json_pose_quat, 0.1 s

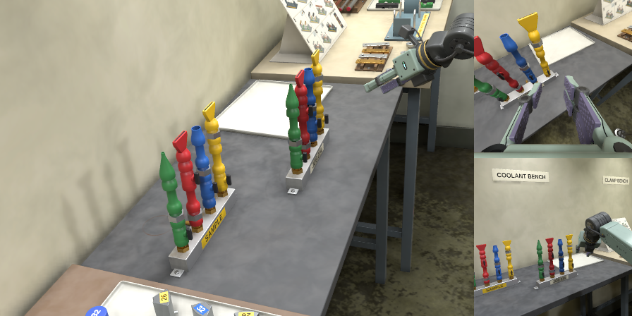R 623 89 180, 51 -62 -60, -83 -54 -16, 41. Base. Camera 960 1264 717, 1 -86 -50, -99 6 -12
{"arm": {"position": [0.623, 0.089, 0.180], "rotation": [0.150, 0.768, -0.457, 0.422], "gripper": 0.041}, "base": [0.000, 0.000, 0.000]}

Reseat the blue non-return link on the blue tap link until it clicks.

{"arm": {"position": [0.669, 0.083, 0.157], "rotation": [0.182, 0.741, -0.370, 0.530]}}
